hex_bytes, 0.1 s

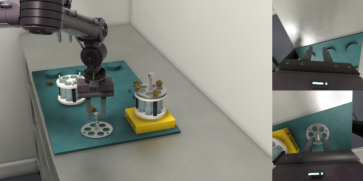R -127 680 1204, -1 100 0, -99 -1 -14, 32. L -303 618 1750, 0 100 0, 100 0 -2, 35. Base. Camera 748, 0 44 90, 100 0 0

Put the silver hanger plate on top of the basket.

800800800800800800ED3800800800800800800AE7800800800
